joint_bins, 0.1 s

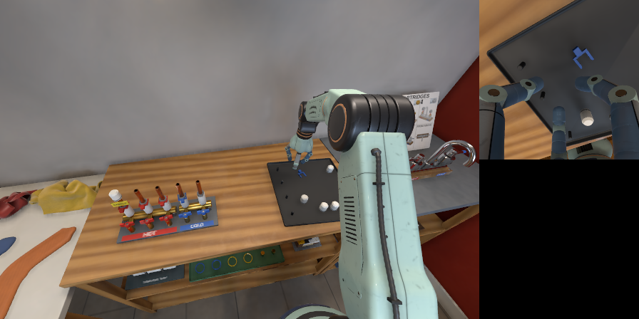R joints 15 44 75 2 57 134, 577 -161 960, -1 1 -100, -87 -50 1, 45, tips 0 -31 147, 27 16 147, -26 15 147. Torso joints 306. Base. Head -11 45. Camera 50 195 1561, 69 -13 -71, -18 -98 0

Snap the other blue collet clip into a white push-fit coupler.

131 136 118 129 130 141 81 128 128 128 128 128 128 128 128 128 128 128 128 128 128 128
